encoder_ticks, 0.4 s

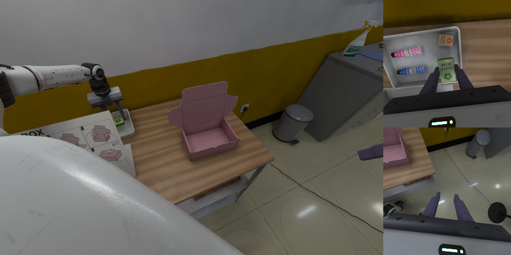R joints 103 55 -93 105 86 -81 25, 530 -248 1054, 34 6 -94, 44 -89 10, 44. L joints 73 78 -96 63 -83 68 -137, 390 641 826, 0 1 -100, 86 -51 0, 47. Torso joints 397. Base. Head 32 49. Camera 136 41 1363, 56 35 -75, 52 -85 0
3220,2670,994,3248,3028,1130,2327,44,2876,2939,954,2765,1108,2820,487,47,397,0,0,2048,2407,2601

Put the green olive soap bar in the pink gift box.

3220,2670,994,3248,3028,1130,2328,44,2939,2972,998,2974,1029,2913,659,43,397,0,0,2048,2406,2601
